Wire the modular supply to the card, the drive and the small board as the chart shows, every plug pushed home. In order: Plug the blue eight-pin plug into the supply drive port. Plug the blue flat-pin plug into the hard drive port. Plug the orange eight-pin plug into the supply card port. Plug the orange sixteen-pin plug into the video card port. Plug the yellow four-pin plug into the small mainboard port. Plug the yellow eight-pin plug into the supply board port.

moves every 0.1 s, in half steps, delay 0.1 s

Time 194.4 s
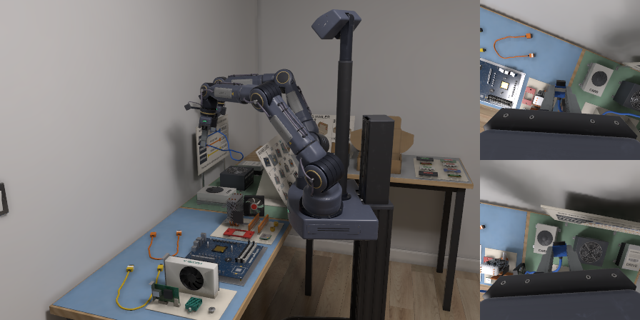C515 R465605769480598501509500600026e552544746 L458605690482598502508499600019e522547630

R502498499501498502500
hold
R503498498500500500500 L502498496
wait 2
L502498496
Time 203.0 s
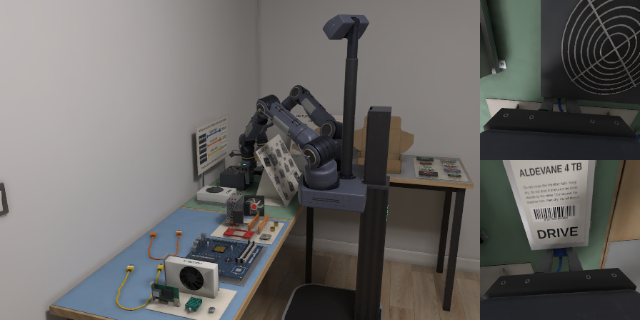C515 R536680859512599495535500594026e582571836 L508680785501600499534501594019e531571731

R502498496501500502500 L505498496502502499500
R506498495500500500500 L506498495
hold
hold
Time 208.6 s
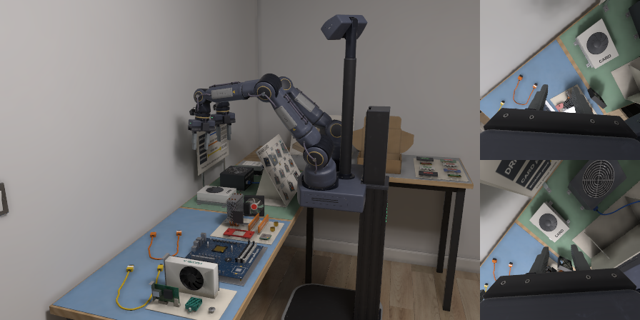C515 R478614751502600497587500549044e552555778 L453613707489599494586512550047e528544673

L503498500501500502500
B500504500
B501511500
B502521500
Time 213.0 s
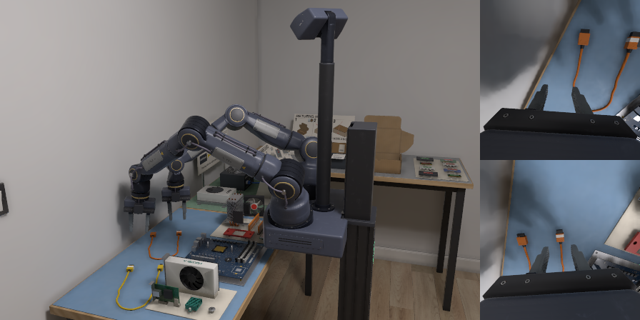C515 R432674649501600496600500508044e494574679 L399673621488599499599512508047e461571587

R503506500 L503506500
hold
hold
hold
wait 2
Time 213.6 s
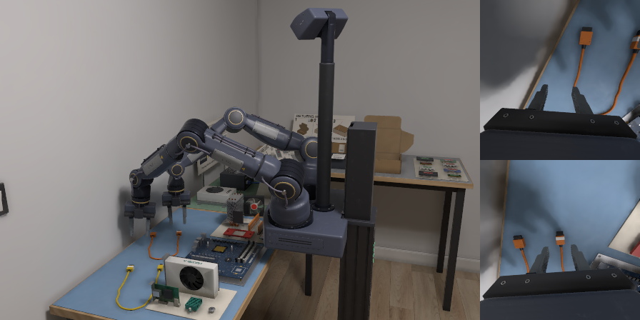C515 R432677649500600496600500508044e493576678 L399676621488599499599512508047e461573588

R502498499
hold
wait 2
R504514502501500502495
R504532505501502502500
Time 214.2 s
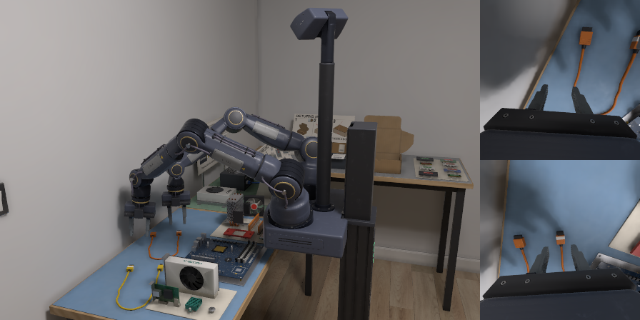C515 R432677649500600496600500508044e493576678 L399676621488599499599512508047e461573588

R504546505 L503498500
R502548503
R503538500500500500500
R503524500
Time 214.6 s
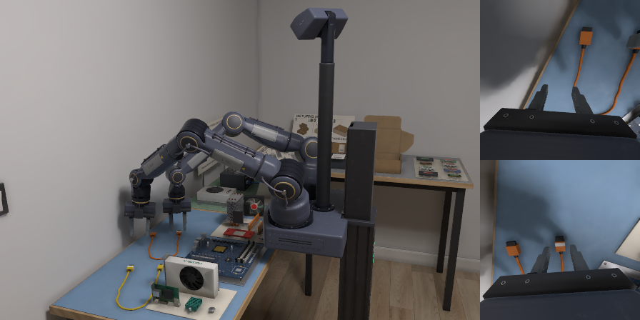C515 R433686649500600497600500508039e491581677 L399676621488599499599512508047e461573588

R503512500
hold
hold
R502498503500500500461
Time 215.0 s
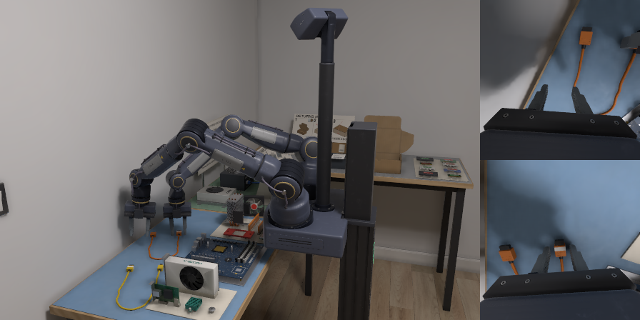C515 R433689649500600497600500508039e490584677 L399676621488599499599512508047e461573588

hold
R503498500
hold
hold
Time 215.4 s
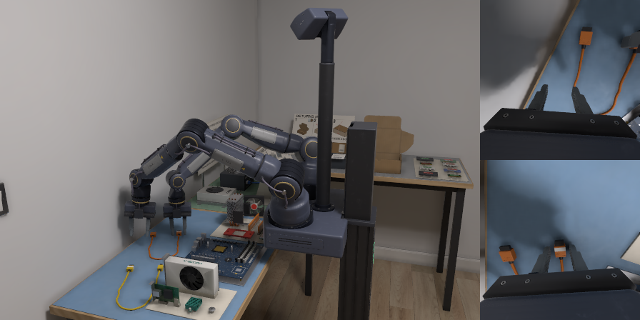C515 R433689650500600497600500508030e490584677 L399676621488599499599512508047e461573588

hold
hold
hold
R508476504
R518456511498500501500 L504498502
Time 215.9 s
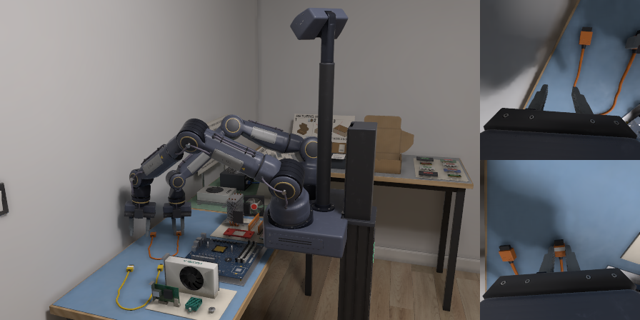C515 R433689649500600497600500508020e490584677 L399676621488599499599512508047e461573588

R539448526490500500500 L506496508500494500500
R561458539483500497500e532446581 L509498518500486500500
R576474548476500498500 L516498545501470502500
R580490548472500496500 L524498572501456502500
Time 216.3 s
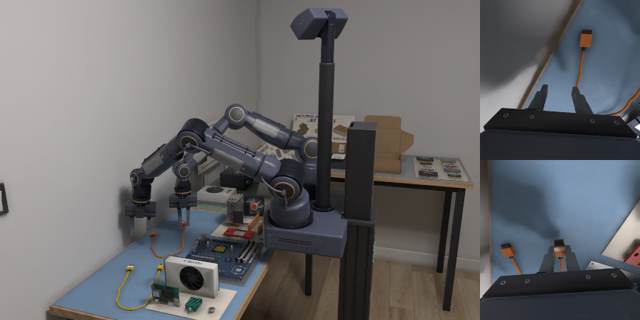C515 R440680654500600490600500508020e496572687 L400676623488599499598512513047e461573589

R559496533478500497500 L529496593501450502500
R533498518487500500500 L530498597500450500500
R512498506 L521498579498460501500
L509500556497472500500
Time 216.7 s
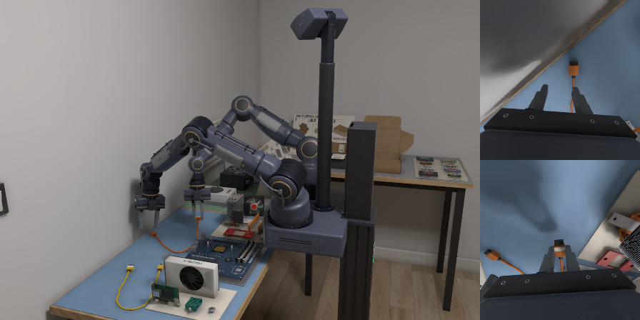C515 R453679662501597475600501508020e503568703 L405676641489599495588512546047e464574605

R502498499 L503498528499486498500
hold
L502498499
hold
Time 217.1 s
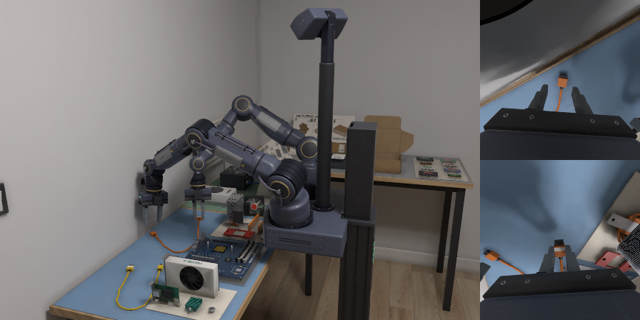C515 R453679662501597475600500508020e503568703 L406676649490599492581513557047e465577612

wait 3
R502500499 L502498496
L501498494
R502500499
hold
